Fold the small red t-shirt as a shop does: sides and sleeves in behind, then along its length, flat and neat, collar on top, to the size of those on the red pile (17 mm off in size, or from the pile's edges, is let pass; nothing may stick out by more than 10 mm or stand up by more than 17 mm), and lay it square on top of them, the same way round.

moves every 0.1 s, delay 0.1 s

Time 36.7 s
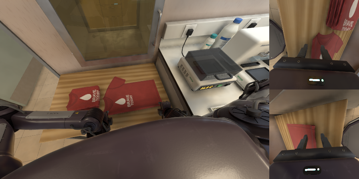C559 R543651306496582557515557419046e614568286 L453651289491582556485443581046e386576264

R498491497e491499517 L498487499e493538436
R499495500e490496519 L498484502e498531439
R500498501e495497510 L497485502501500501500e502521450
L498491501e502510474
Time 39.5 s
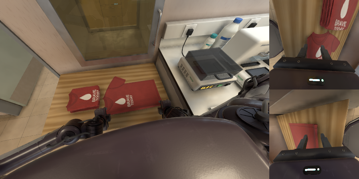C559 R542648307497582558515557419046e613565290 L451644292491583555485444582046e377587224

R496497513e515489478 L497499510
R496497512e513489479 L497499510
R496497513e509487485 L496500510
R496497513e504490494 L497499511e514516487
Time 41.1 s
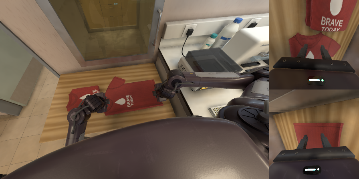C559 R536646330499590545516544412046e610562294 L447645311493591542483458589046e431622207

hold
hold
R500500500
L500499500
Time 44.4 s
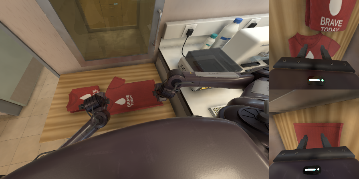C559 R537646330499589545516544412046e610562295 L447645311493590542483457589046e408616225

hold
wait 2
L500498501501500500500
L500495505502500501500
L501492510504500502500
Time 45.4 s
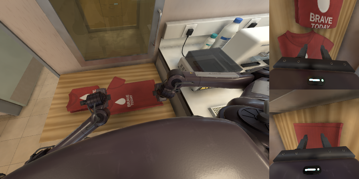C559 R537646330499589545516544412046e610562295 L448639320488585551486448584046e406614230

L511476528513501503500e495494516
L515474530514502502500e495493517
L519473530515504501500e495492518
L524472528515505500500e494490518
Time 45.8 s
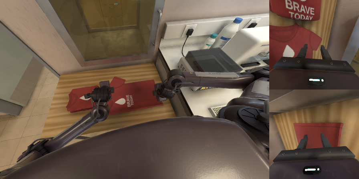C559 R537646330499589545516544412046e610562295 L454629333486574566490432573046e402611238

L528472526515507499500e493488519
L532474523515508497500e493487519
L536478518513510496500e493486519
L537483513510512495500e492484518
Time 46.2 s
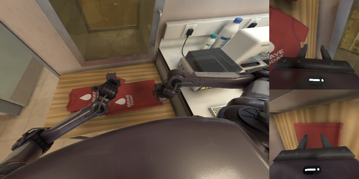C559 R537646330499589545516544412046e610562295 L466618344495557582495418557046e398604248

L536489508507512494500e492482517
L533497502504513494500e492480517
L529504497500513495500e491479517
L522511493496512495500e491477516
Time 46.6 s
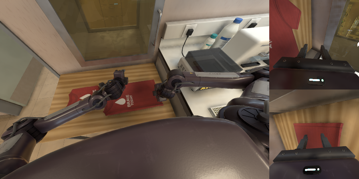C559 R537646330499590545516544412046e610562295 L482615348516550585499414550046e393592259

R499499500 L513516490493510496500e492476514
L503522488490507498500e492475513
L494525486487504499500e493474512
L485525486485501501500e494475511
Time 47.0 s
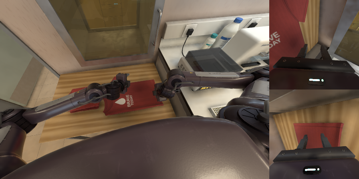C559 R537646330499589545516544412046e610562295 L485624343527560575502421562046e389581265

L476524485484498502500e494474510
L469522485484495503500e495474509
L463519486485493505500e496476507
L460515486486491506500e497478506
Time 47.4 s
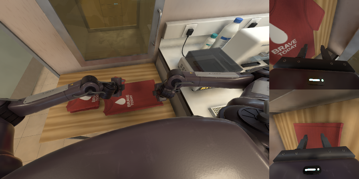C559 R537646330499589545516544412046e610562295 L472634337519577561501438578046e387570268

L460511487487489506500e498480506
L461508488488489506500e498482505
L463504489490489506500e499484504
L467502490493489505500e499487502
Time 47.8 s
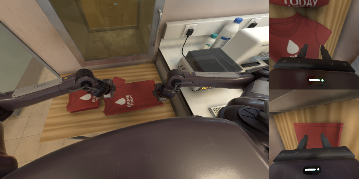C559 R537646330499589545516544412046e610562295 L455638332503588548492452587046e385562269

L472500492495491505500e499489502
L478499493496493504500e500491502
L485498495497495503500
R500499499 L491499497498497502500
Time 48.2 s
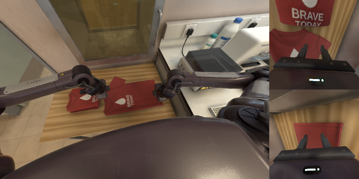C559 R537646330499589545516544412046e610562295 L446638330494590543485457589046e385558269

L497499498
hold
hold
hold
R499500501498500500500 L500501500499500499500
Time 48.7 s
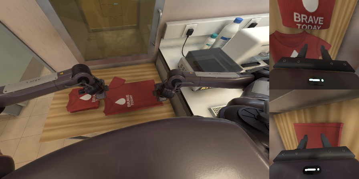C559 R537646330499589545516544412046e610562294 L444638329492591542484458589046e385558270

R499500504497500499500 L499502501497500499500
R498499509495500499500 L499504502495500499500
R498499512493500499500 L499505502493500499500
R498500514492500498500 L499505502492500499500
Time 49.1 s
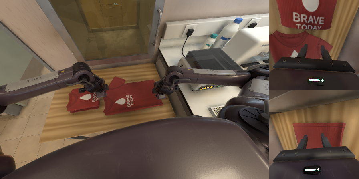C559 R536646333500592539517538409046e608563297 L444639330493593536483463591046e385558270

R498501514491500498500 L499505503492500498500
R497500514491500499500 L500505503492500498500e508496509
R497499513491500499500 L499505502491500498500e509494510
R497499513491500498500e484496517 L499505503492500498500e510495510
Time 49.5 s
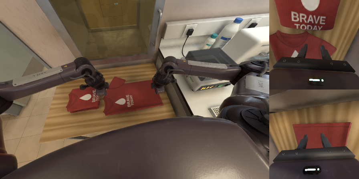C559 R536647339502597526518525405046e604563302 L444642332496597524482476595046e388558273

R497499513492500498500e483492518 L499506503492500499500e512496511
R497499513492500498500e483491517 L499505503492500499500e513495512
R498500513491500498500e481491517 L499504503492500498500e512495511
R498500513491500499500e481490516 L499505502492500498500e513496511
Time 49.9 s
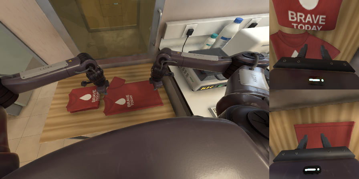C559 R534647346505599513518512402046e597560308 L444645333498599511482489598046e393555278

R498499512493500499500e481491514 L499504502493500499500e513496511
R498499509495500499500e484493512 L500502501494500499500e512496508
R499499506496500499500e488495508 L500502500496500499500
Re492498505
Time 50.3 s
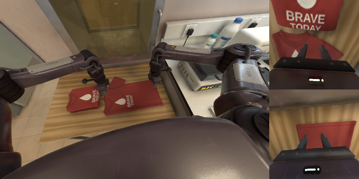C559 R534647351507600502518500402046e589556314 L444647335500600500482500598046e398553282

hold
hold
hold
R499499499
hold
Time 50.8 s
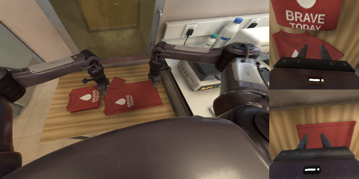C559 R533647351507600501518500402046e589556315 L444647335500600500482500598046e398553282

hold
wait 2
Re496495503
Re495489504
Re493483505 Le502501502
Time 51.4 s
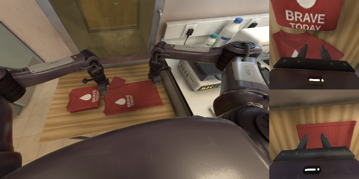C559 R533647351507600501518500402046e588554315 L444647335500600500482500598046e398553282

Re492481505 Le502502501
Re491481505 Le503498503
Re489481505
Re490483504
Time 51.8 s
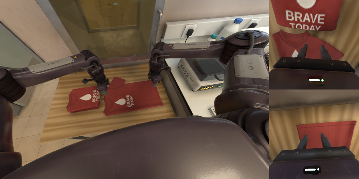C559 R533647351507600501518500402046e586546317 L444647335500600500482500598046e398553282

Re492486503
hold
hold
hold
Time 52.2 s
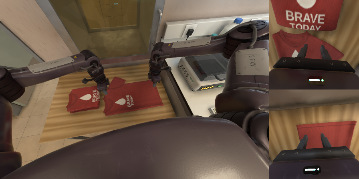C559 R533647351507600501518500402046e584541317 L444647335500600500482500598046e398552282

R500501499 L500501499
R500504499 L500504499e504499503
R500507499 L500507499e505499504
R500509499 L499509499e505500504
R500510499 L500510499e506502505
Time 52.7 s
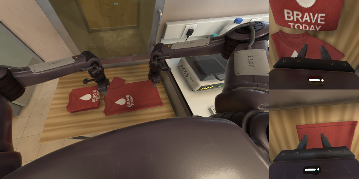C559 R533649351507600501518500402046e584542318 L444649335500600500482500598046e399552283

R500509499 L500510500
R500510499 L500510499
R500510499 L500510499
R500510499 L500510499
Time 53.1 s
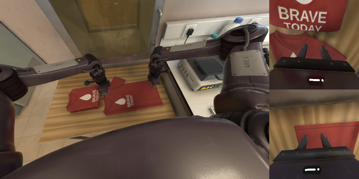C559 R533653351507600501518500402046e582544318 L444653335500600500482500598046e400553283

R500509499 L500509499
R500507499 L500507499
R500505499 L500505499
L500502499500500500500
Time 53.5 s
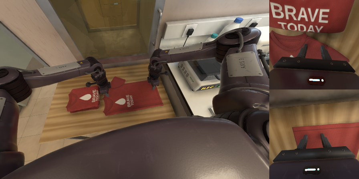C559 R534658351507600501518500402046e582546319 L444657335500600500482500598046e401555284

hold
hold
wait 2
L499500499
R500500499 L499502499
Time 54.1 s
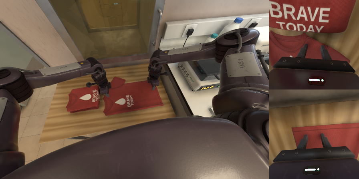C559 R534658351507600501518500402046e581547319 L444658335500600500482500598046e401556284

R500501499 L500503499
L500502499
L500502498
R499500499 L500502498
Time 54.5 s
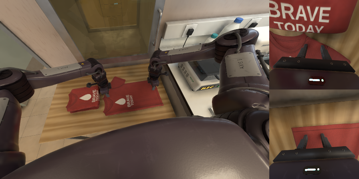C559 R534659351507600501518500402046e581547319 L444659335500600500482500598046e402556284

L500502499
R500500499 L500503499
R500501499
hold
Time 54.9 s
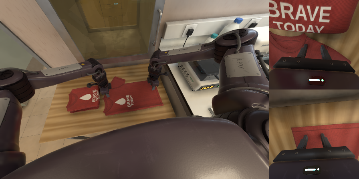C559 R534659352507600501518500402046e581547319 L444660335500600500482500598046e402557285

R500500499500500500497 L500502498500500500497
R500501498 L500502497
R500501497500500500493 L500502497500500500493
R501501496 L500502496
R501501497500500499497 L500502495500500500490
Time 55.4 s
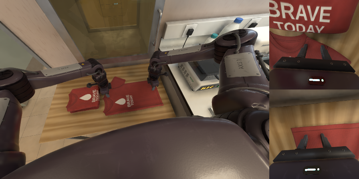C559 R534659351507600501518500402039e581547319 L444660335500600500482500598046e402557284

R501501496
R501502496499500500496 L500502497500500500497
L500502496
R501502496500500500497 L500502496500500500496
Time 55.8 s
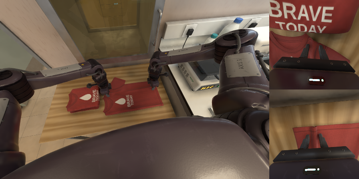C559 R534660351507600501518500402033e582547319 L445660334500600500482500598033e401557284

L500502496
R501502496500500499497 L500503496499500500497
R501503496
R501503496499500500496 L500502496500500500497
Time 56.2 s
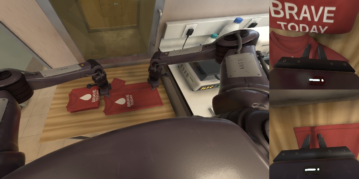C559 R534660350507600502518501402027e582547319 L445660334500600500482500598026e401557284

R501502495 L500502495
R501502495499500499497 L500503495500500500496
hold
R501503496500500500497 L500502496499500500497
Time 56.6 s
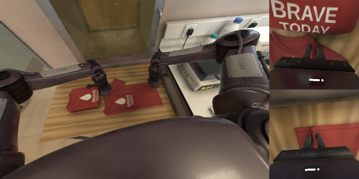C559 R534659349507600501518500402020e582547319 L445660333500600500482500598019e400557283

R501503495 L500502495
R501502495499500500496 L500503496500500500497
R501502495499500499500 L500502496
R501502495500500499493 L500502495500500500493
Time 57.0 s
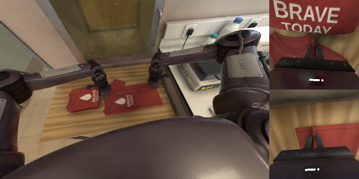C559 R534660348506600501518500402014e583547319 L445660332500600500482500598014e400557283

R501502494500500499493 L500503494499501500493
R502503495 L500503495
R502502496 L500502496
hold
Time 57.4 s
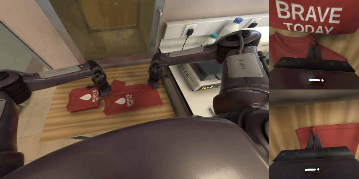C559 R534660347507600502518501402005e583547318 L445660331500600500482500598005e399557283

R501502497
L499503497
R501503497
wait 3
R501502497
hold
hold
R501499496499499500500 L499499496500499501500
R502496495498499500500e503503499 L499495494
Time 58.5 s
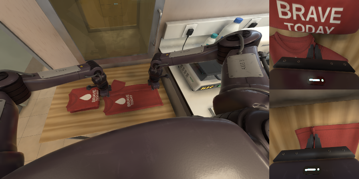C559 R535659347507600501518500402005e584547318 L445660330500600500482500598005e399557282

R502492495e505504498 L500491494499500500500
R501488493499500500500e506501497 L501487493
R501485492499500500500 L501485492499500500500
R501484491498500499500 L501484491498500500500
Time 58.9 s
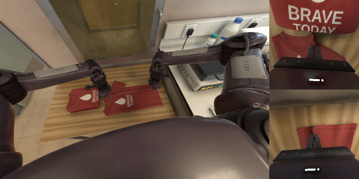C559 R535656344507600499519498402004e586548316 L445656328500600499482501598005e398555282

R502484490 L501485490498500500500
R501485490499500500500 L501486489498500500500
R501485489498500500500 L501485489e498488499
R503486488e501492498 L502485489498500499500e500482501
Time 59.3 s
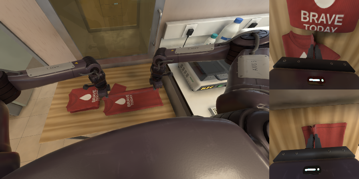C559 R536649340507600496519495402004e590545314 L446649323500600496482504598005e396551280

R502486488498500499500e502490498 L502486487e499481500
R502486487e502493498 L502487487498500500500e501483500
R502486487498500500500 L501487487498500500500e500487499
R502487487498500500500 L502487487
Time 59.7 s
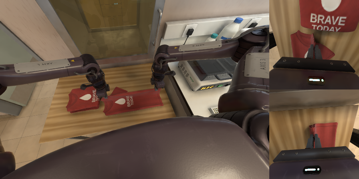C559 R537643335508600494519493402004e591542313 L447643319501600494482506598005e395544280

R502487487 L502487486498500500500
R502486487499500499500 L502487486498500499500e500489498
R503487486498500499500e502491498 L502487486498500499500e500484497
R502487486498500500500e502491497 L502487486e500486497
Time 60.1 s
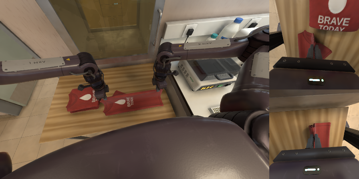C559 R538637329509599492519490402004e595539311 L448637313501600491482509598005e394538278

R502487486498500500500e503494497 L502488486498500500500e499494497
R502488486498500499500e502492497 L502488486e497495497
R502488487e500488497 L502488486498500500500e499489497
R502488486499500500500e502490496 L502488486e501485496
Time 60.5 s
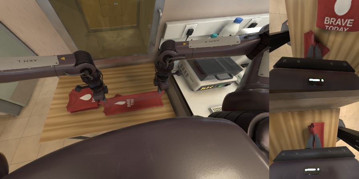C559 R539632324509599489519488402004e596535308 L449632307501599488482512598005e393534276

R502488485498500500500 L502488486498500499500e500487496
R503488485498500499500e501492497 L502488485
R503488486498500499500e501489496 L502488486498500500500
R502488486e503491495 L502489485
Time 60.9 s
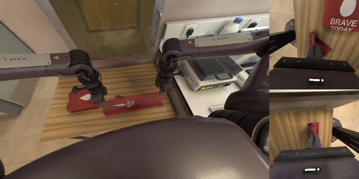C559 R540627319509599487518486403004e598532307 L450627302502599486482514597005e392530274

R502488485498500500500 L502489485499500500500e499490495
R503488485 L503489485498500499500e501485495
R502490486499500499500 L502490486e500489495
R502491488499500499500e501493497 L501491488
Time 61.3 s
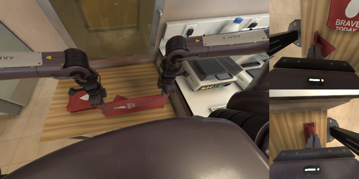C559 R541622312510598485518483403004e601529303 L451622295503599484482516597005e391524271

R501493491e500492497 L501493491499500500500
R500495494499500500500e499493498 L501496493
R500498496e499495500 L500498496
hold
